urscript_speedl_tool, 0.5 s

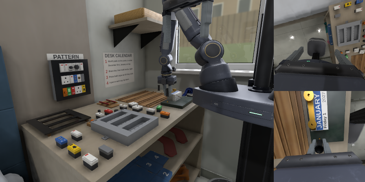R 194 234 955, 9 99 11, 78 0 -62, 22. L 124 -54 419, 0 100 0, -54 0 84, 110. Base. Camera 1093, -1 21 98, 100 3 0

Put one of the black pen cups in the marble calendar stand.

speedl(in_tool([-0.001, 0.000, 0.008, 0.00, 0.00, 0.00]), a=5) # right
rq_move(225) # right
speedl(in_tool([0.001, 0.000, 0.000, 0.00, 0.00, 0.00]), a=5) # left
rq_move(0) # left
set_base([0.000, 0.000, 0.000])
